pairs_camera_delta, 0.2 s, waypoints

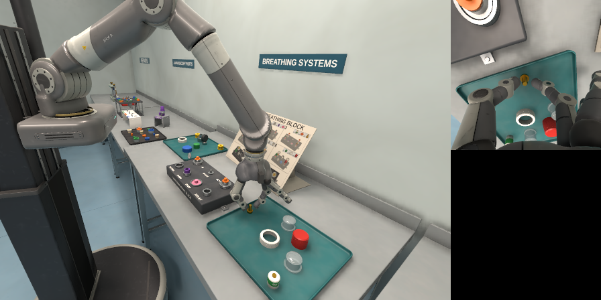R 88 185 720, -1 92 40, 96 -10 25, 22, tips 0 -24 175, 30 124 157, 0 21 178, -30 125 157. Base. Camera 487, 4 -92 -39

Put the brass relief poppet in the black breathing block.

grip=-5 thumb thumb_x=+0 thumb_y=+4 thumb_z=+0 index index_x=+0 index_y=+0 index_z=+0 middle middle_x=+0 middle_y=-4 middle_z=+0 ring ring_x=+0 ring_y=+0 ring_z=+0
